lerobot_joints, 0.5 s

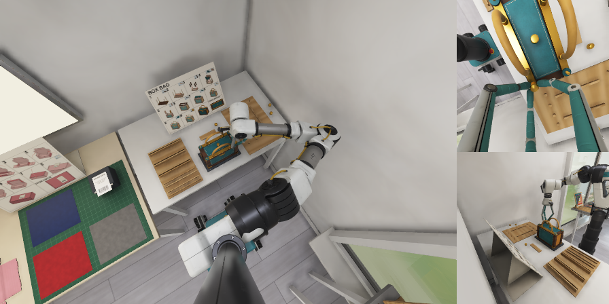R joints 32 67 -40 141 73 -101 116, 380 -286 145, 0 1 -100, 60 -80 -1, 13, tips 0 -11 198, 15 8 199, -10 -2 197. Torso joints 424. Base. Camera 29 -39 1117, 31 -18 -93, -50 -87 0
{"j1.pos": 32.4, "j2.pos": 67.5, "j3.pos": -39.9, "j4.pos": 141.0, "j5.pos": 73.3, "j6.pos": -100.9, "j7.pos": 116.0, "grip.pos": 7, "thumb_x.pos": 0.0, "thumb_y.pos": -11.4, "thumb_z.pos": 198.1, "index_x.pos": 15.4, "index_y.pos": 7.7, "index_z.pos": 199.3, "middle_x.pos": -9.7, "middle_y.pos": -1.5, "middle_z.pos": 197.1, "t1.pos": 424.3, "forward.pos": 0.0, "left.pos": 0.0, "turn_left.pos": 0.0}

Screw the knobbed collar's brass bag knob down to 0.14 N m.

{"j1.pos": 32.0, "j2.pos": 67.1, "j3.pos": -39.2, "j4.pos": 140.6, "j5.pos": 73.4, "j6.pos": -101.1, "j7.pos": 125.2, "grip.pos": 0, "thumb_x.pos": 0.0, "thumb_y.pos": -1.3, "thumb_z.pos": 194.9, "index_x.pos": 0.7, "index_y.pos": -5.9, "index_z.pos": 193.2, "middle_x.pos": 3.8, "middle_y.pos": 5.4, "middle_z.pos": 194.8, "t1.pos": 424.3, "forward.pos": 0.0, "left.pos": -0.1, "turn_left.pos": 0.0}
